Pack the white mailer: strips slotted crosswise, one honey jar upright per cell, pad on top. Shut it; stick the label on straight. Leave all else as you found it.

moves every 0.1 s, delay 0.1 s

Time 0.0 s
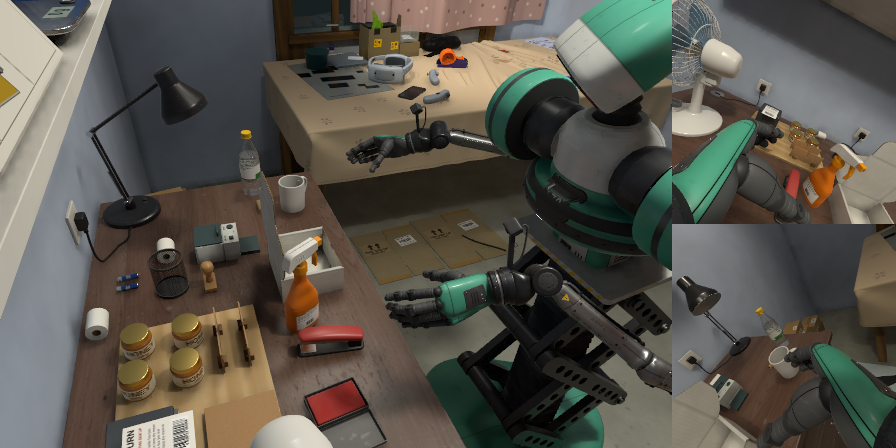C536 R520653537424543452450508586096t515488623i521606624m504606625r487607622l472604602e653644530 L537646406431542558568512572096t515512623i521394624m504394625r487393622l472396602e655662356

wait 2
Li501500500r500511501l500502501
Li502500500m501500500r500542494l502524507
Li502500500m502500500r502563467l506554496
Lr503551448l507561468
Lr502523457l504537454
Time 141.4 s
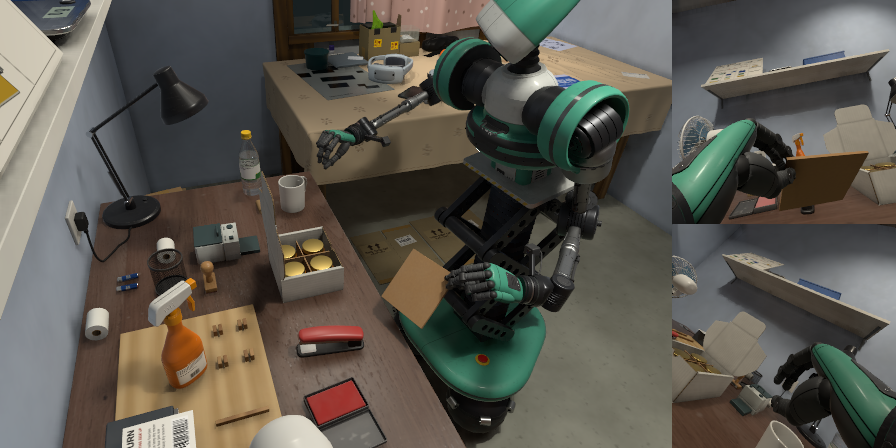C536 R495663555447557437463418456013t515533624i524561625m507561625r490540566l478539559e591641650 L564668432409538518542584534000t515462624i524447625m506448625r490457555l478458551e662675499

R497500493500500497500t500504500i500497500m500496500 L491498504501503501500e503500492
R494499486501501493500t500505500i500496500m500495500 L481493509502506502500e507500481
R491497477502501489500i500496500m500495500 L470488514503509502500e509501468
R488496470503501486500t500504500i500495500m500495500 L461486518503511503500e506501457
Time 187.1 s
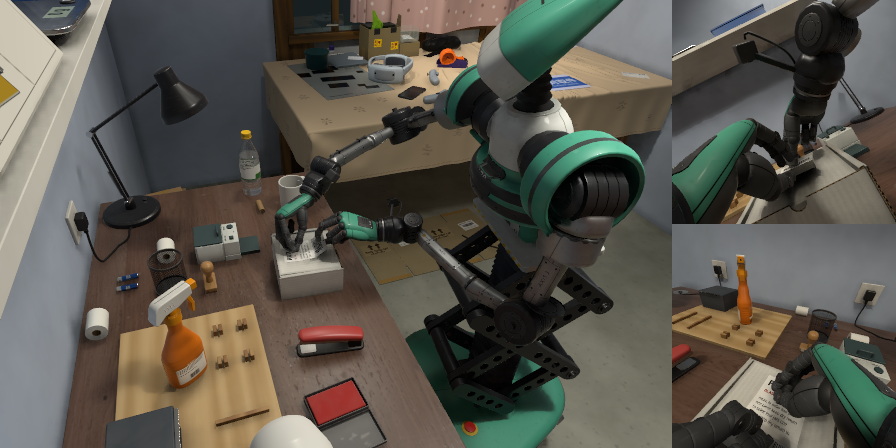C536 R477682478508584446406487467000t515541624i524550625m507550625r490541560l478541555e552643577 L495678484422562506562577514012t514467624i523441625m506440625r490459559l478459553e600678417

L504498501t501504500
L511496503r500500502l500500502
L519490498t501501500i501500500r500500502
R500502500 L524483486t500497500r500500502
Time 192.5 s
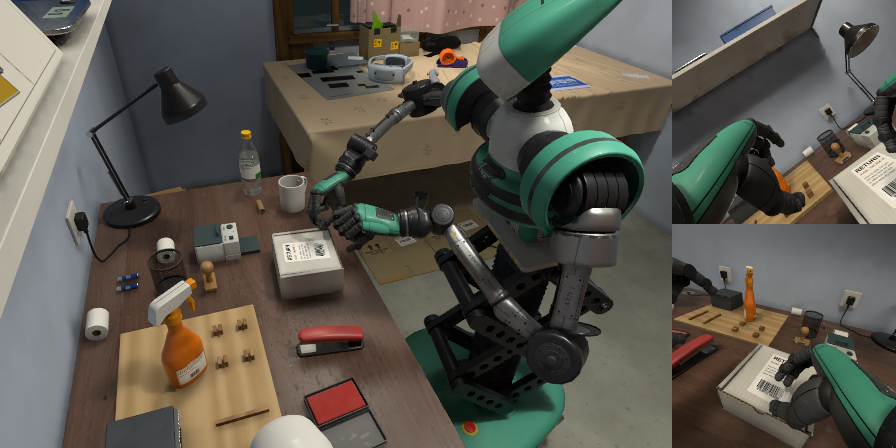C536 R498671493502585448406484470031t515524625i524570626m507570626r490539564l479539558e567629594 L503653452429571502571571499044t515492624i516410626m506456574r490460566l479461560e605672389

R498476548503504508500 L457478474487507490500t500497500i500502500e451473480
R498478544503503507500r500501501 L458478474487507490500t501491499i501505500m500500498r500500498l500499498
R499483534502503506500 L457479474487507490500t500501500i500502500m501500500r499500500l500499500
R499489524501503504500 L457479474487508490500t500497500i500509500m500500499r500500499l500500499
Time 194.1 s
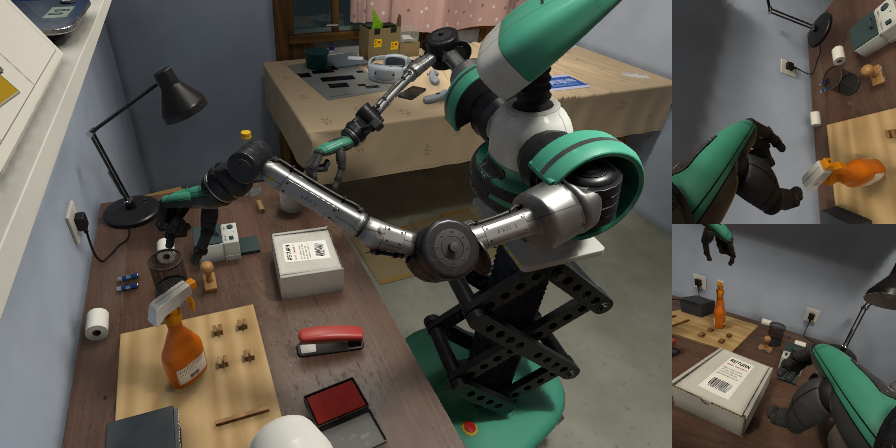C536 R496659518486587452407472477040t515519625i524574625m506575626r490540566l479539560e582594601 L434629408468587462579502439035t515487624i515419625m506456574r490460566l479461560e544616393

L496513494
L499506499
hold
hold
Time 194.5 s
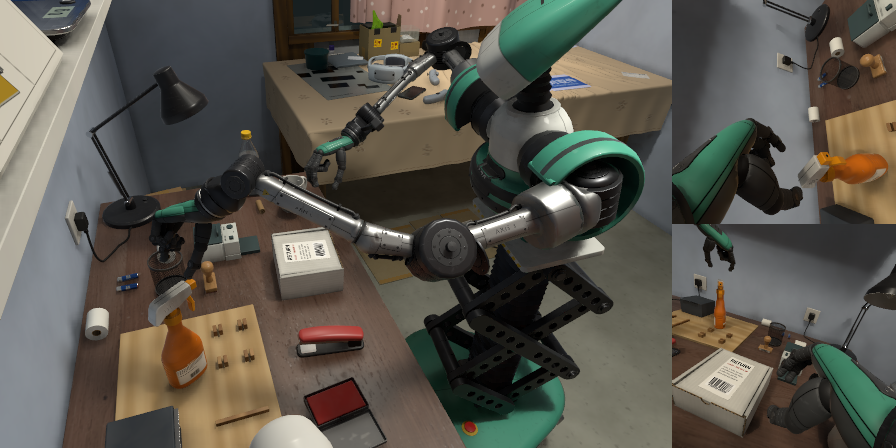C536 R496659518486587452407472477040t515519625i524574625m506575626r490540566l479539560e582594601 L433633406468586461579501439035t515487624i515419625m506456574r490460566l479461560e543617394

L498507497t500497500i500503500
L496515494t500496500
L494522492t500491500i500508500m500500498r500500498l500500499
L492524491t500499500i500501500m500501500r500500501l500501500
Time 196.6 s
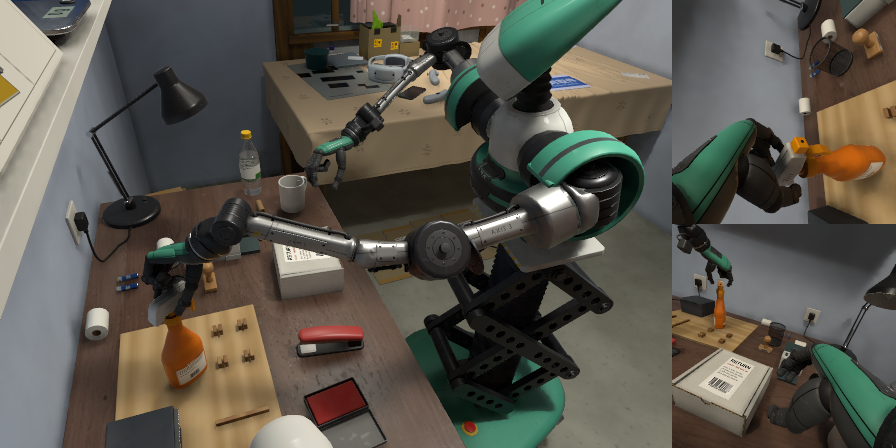C536 R496659518486587452407472477040t515519625i524574625m506575626r490540566l479539560e582594601 L427649400468586461578501438028t515483624i515424625m506456574r490460566l478461560e543619398

Lt500496500i500505500
Lt500496500i500505500
Li500505500
Lt500496500i500505500
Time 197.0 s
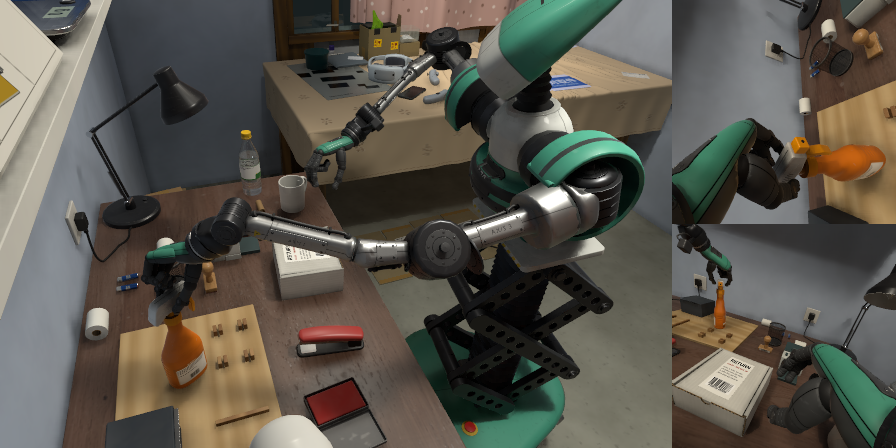C536 R496659518486587452407472477040t515519625i524574625m506575626r490540566l479539560e582594601 L427649400468586461578501438019t515477624i515430626m506456574r490460566l478461560e543619398

Lt500496500i500505500
Lt500496500i500505500
Lt500496500i500506500
Lt500496500i500501500
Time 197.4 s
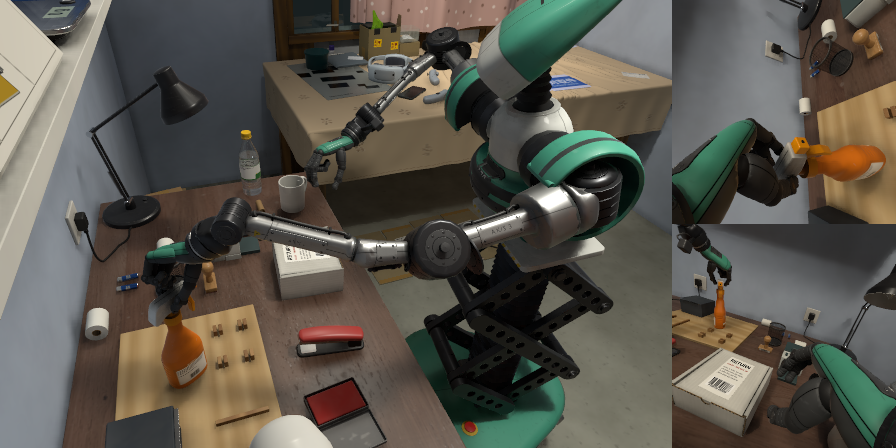C536 R496659518486587452407472477040t515519625i524574625m506575626r490540566l479539560e582594601 L427649400468586461578501438012t515473624i515436626m506456574r490460566l478461560e543619398

Lt500492498i501510497m500500499r500500499l501500499
Lt501482494i503519493m500500497r500500497l501500497
Lt502475491i504526489
L500497500m500500497r500500497l501500497
L501493500t502475491i503526489m500500497r500500497l501500497
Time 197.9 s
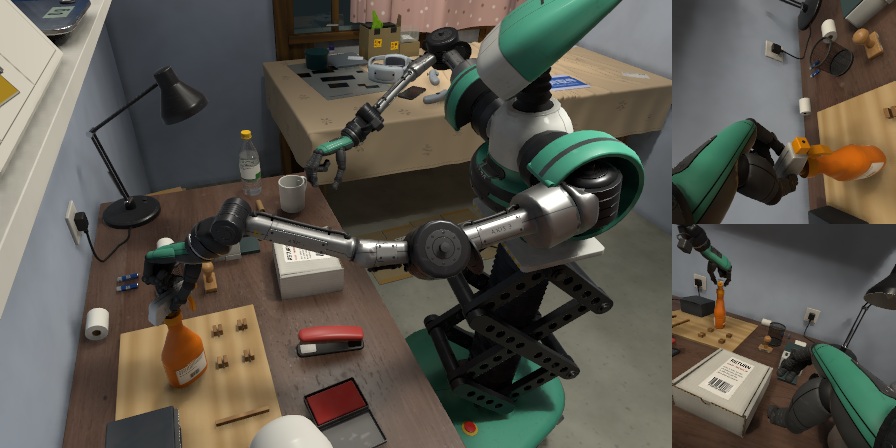C536 R496659518486587452407472477040t515519625i524574625m506575626r490540566l479539560e582594601 L427649400468586461578502438009t516471624i520438626m506456571r490460563l479461557e543619398

L502488500m500500497r500500497
L503479501t502474490m500500497r500500497l500500498
L503474503i505525490m500500497r500500497l500500498
L504475503
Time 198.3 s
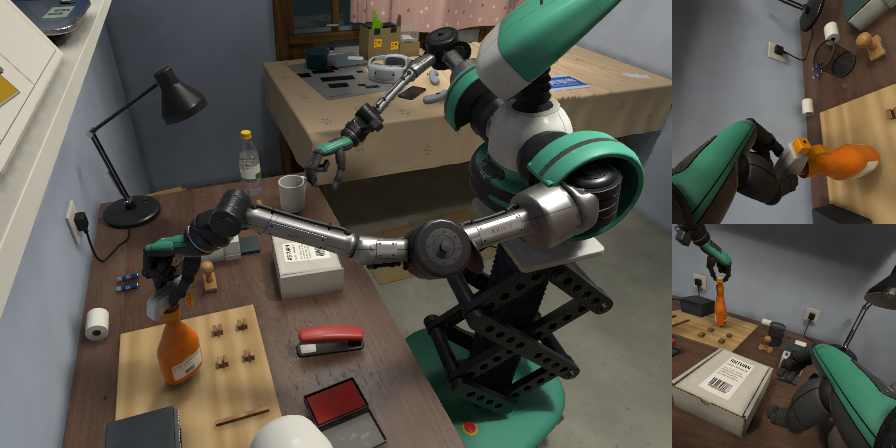C536 R496659518486587452407472477040t515519625i524574625m506575626r490540566l479539560e582594601 L428644400468586461578501438009t516471624i515438625m506456568r490460560l479461554e543618397

L504482503t502475491m500500497r500499498l500499498
hold
hold
Lm500499498r499499499l500499499
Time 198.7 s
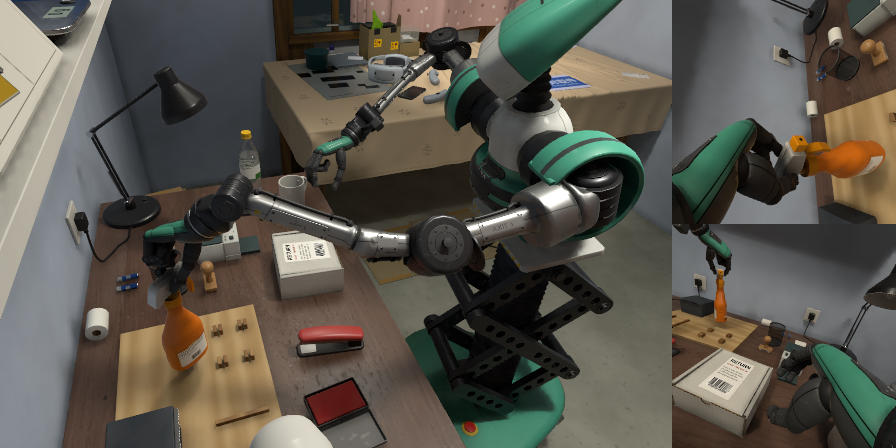C536 R496659518486587452407472477040t515519625i524574625m506575626r490540566l479539560e582594601 L429639401468587461579501438009t517470624i515438626m506456564r491459558l479460552e543616396

hold
hold
Lt500476491r500499499l500499499
L501497501
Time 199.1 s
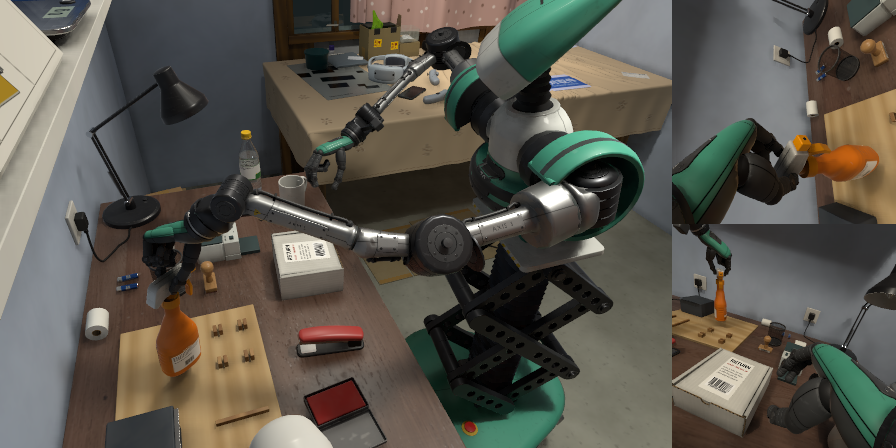C536 R496659518486587452407472477040t515519625i524574625m506575626r490540566l479539560e582594601 L429639401468586461579501438009t517470624i515438626m506455563r490459557l478459551e542616397

hold
hold
hold
L508495506
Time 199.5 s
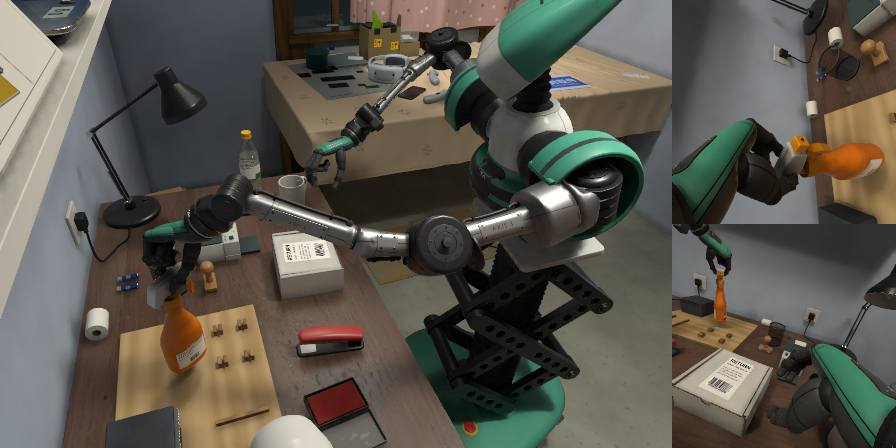C536 R496659518486587452407472477040t515519625i524574625m506575626r490540566l479539560e582594601 L429639401468587461578501438009t516470624i516438626m506455563r490458556l478458551e542616397

L515493513
L524493520e511516481
L530493523e514516479
L534494524500501500500
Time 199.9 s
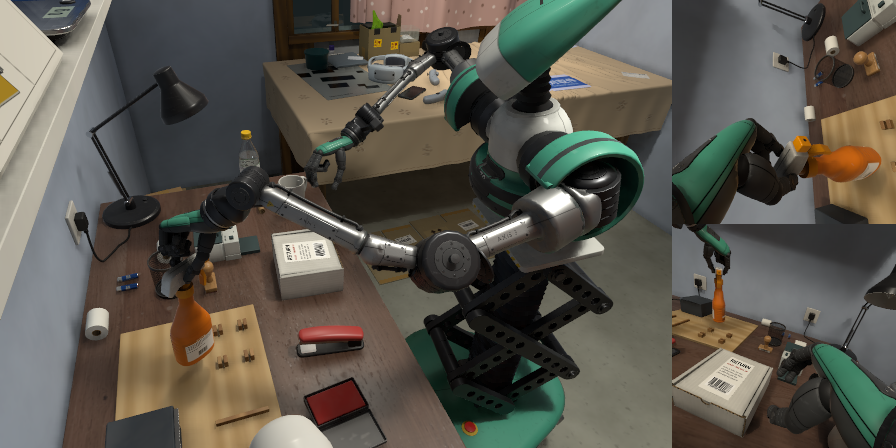C536 R496659518486587452407472477040t515519625i524574625m506575626r490540566l479539560e582594601 L436637407467586461578502438009t516470624i516437626m506455563r490458556l478458551e545620392

L536495523500502500500
L537497522500503499500
L537497522500503499500
L537497522501502499500
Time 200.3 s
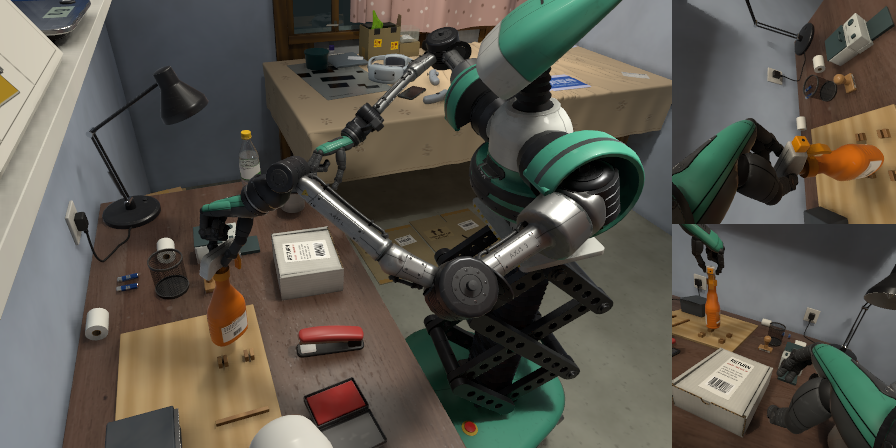C536 R496659518486587452407472477040t515519625i524574625m506575626r490540566l479539560e582594601 L451636417466586462576502435009t516470624i516438626m506455563r490458556l478458551e551628384

L537497522501502499500
L537497522500503499500
L537497522500503499500
L537498522500502499500
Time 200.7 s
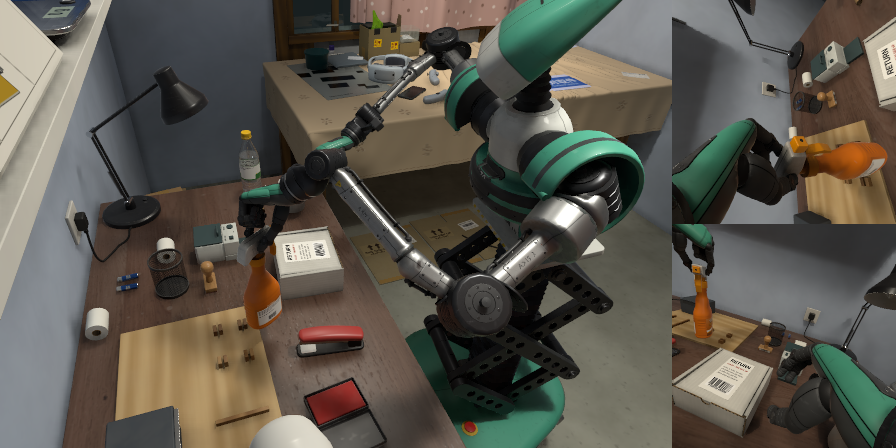C536 R496659518486587452407472477040t515519625i524574625m506575626r490540566l479539560e582594601 L466636427465586464573502432009t516470624i516437626m506455563r490458556l478458551e556632380

L536498522500502499500
L534501521500502500500
L531507519500502500500
L522516513500502499500
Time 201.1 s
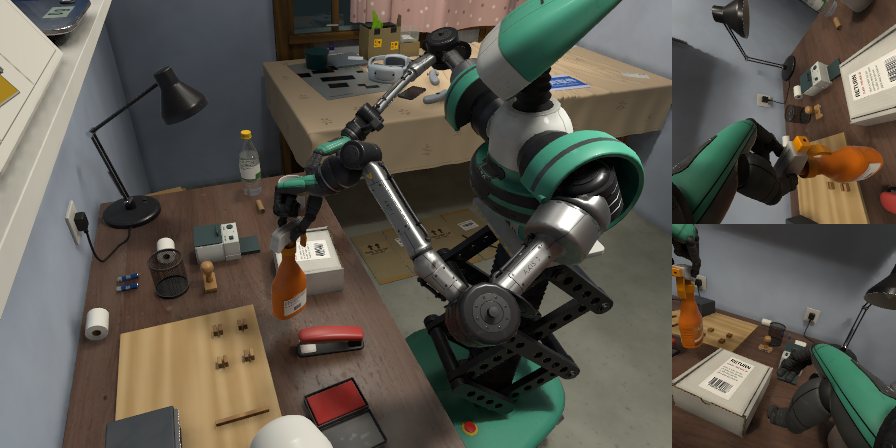C536 R496659518486587452407472477040t515519625i524574625m506575626r490540566l479539560e582594601 L481637436463586465571502430009t516470624i516437626m506455563r490458556l478458551e560636377

L511523507
L504526502
L501523500
L500517500
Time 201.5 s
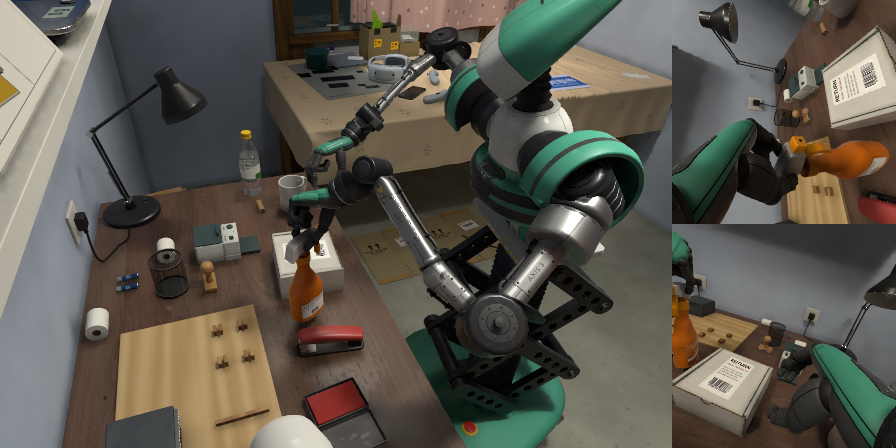C536 R496659518486587452407472477040t515519625i524574625m506575626r490540566l479539560e582594601 L486647438464587466570501429009t516470624i516437626m506455563r490458556l478458551e564641376

L501511501
L501504501
hold
hold
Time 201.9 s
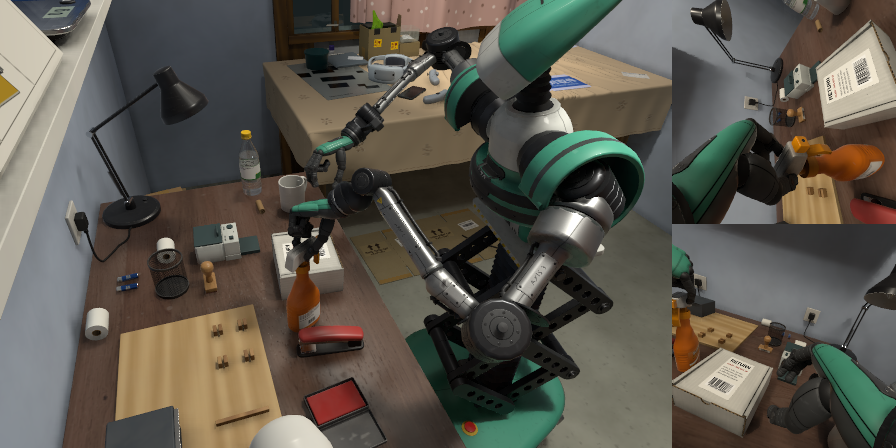C536 R496659518486587452407472477040t515519625i524574625m506575626r490540566l479539560e582594601 L485652438464587466570501429009t516470624i516437626m506455563r490458556l478458551e566643376

L501498500
hold
L501499500
L501500500
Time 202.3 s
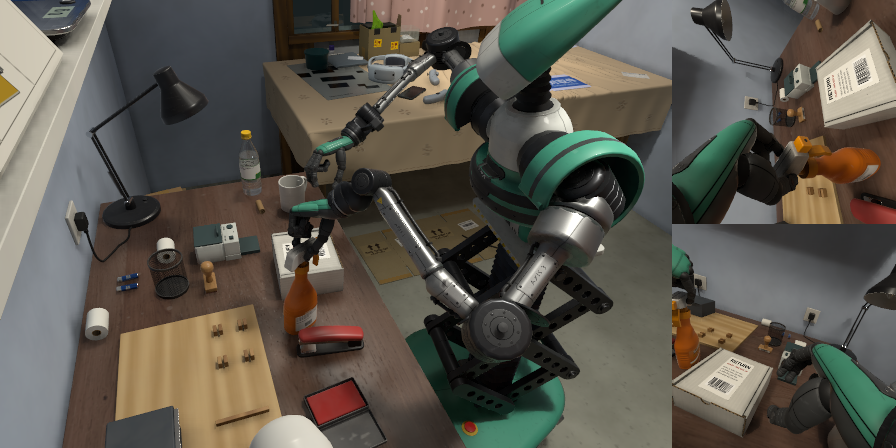C536 R496659518486587452407472477040t515519625i524574625m506575626r490540566l479539560e582594601 L485652438464587466570501429009t516470624i516437626m506455563r490458556l478458551e566643376

hold
L501501501
L500502500
L501498500
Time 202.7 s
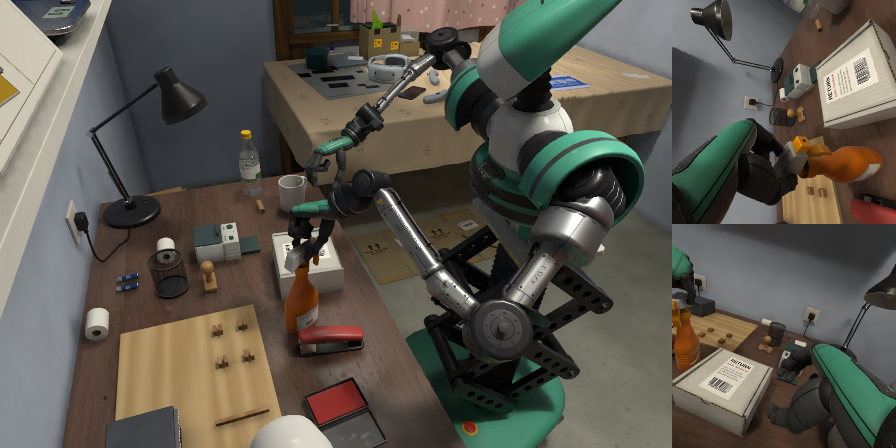C536 R496659518486587452407472477040t515519625i524574625m506575626r490540566l479539560e582594601 L485653438463586466570502429009t515470624i516437626m506455563r490458556l478458551e567643376

hold
hold
hold
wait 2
L499499498
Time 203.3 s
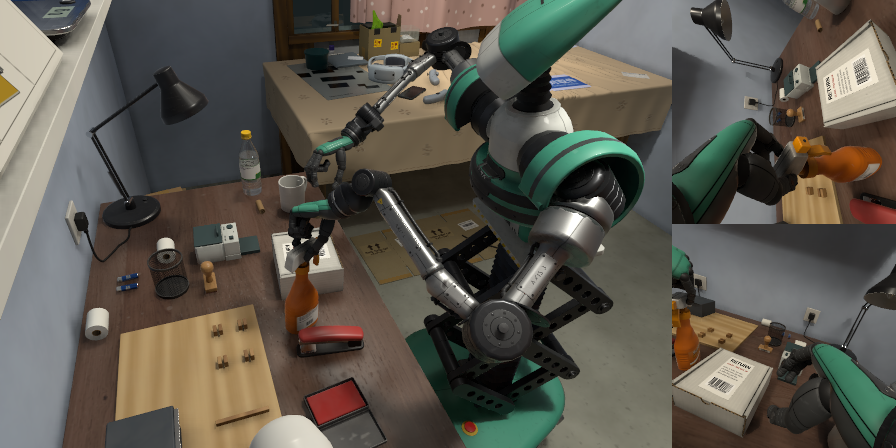C536 R496659518486587452407472477040t515519625i524574625m506575626r490540566l479539560e582594601 L486652438464587466570501429009t515470624i516437626m506455563r490458556l478458551e567643376

L497500497
L497501497
L497501497
hold
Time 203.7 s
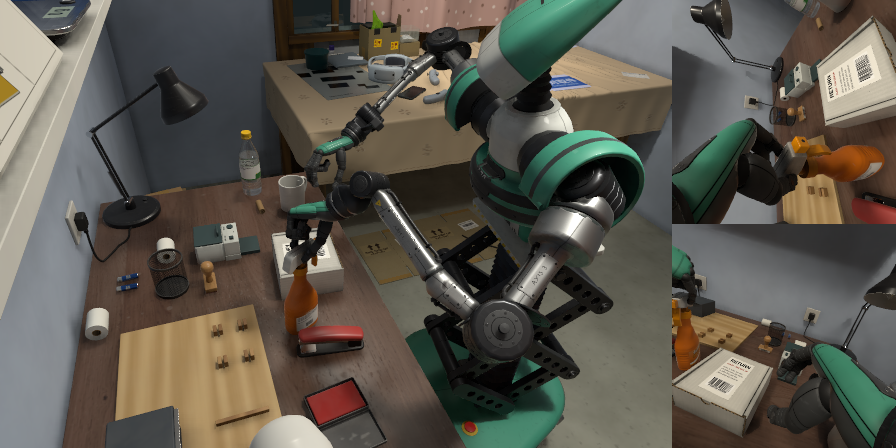C536 R496659518486587452407472477040t515519625i524574625m506575626r490540566l479539560e582594601 L484653437463587466570501429009t515470624i516437626m506455563r490458556l478458551e567643376

hold
hold
L500498500
hold
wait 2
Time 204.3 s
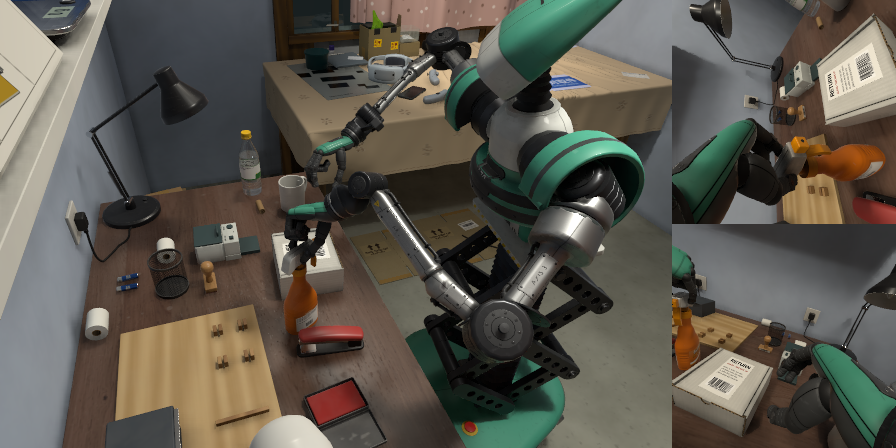C536 R496659518486587452407472477040t515519625i524574625m506575626r490540566l479539560e582594601 L484653437464587466570501429009t515470624i515437626m506455563r490458556l478458551e567643376

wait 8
L501499500t500481494i503522492r500499500
Lt500492498i501509498
Lt500501500i501500500r500501500
Lt500501500i500499500r500501500
L500500500t500501500i500498500
Lt500502500
Lt500505499i500495499m500500501r500500501l500500501
Lt500510500i500490499m500501505r500500503l500502503
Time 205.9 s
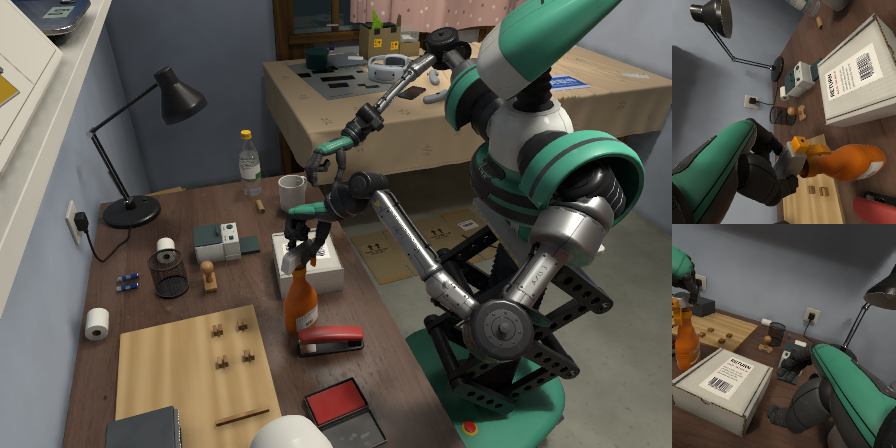C536 R496659518486587452407472477040t515519625i524574625m506575626r490540566l479539560e582594601 L484653437464587466570501429014t515473624i515434626m506455563r490458556l478458550e567643376

Lt500514500i500486499m500501506r500501503l501503504
Lt500512500i500488500m500500506r500501507l500501504
Lt500507500m500500506l500500503
Lm500500505l500500502
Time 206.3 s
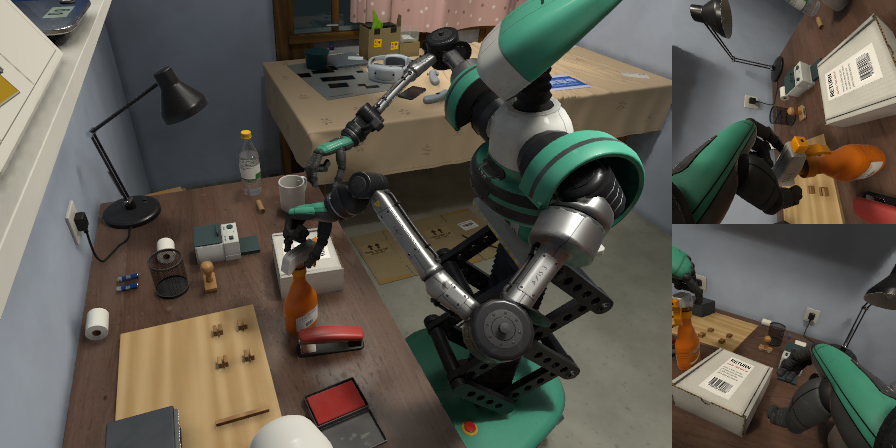C536 R496659518486587452407472477040t515519625i524574625m506575626r490540566l479539560e582594601 L484653437464587466570501429034t515487624i515420625m506456569r490459562l478460555e567643376

Lr500500502l501500502
Lm500500502r500500502
L501499500l500500502
L503494502l500500502
L506487505
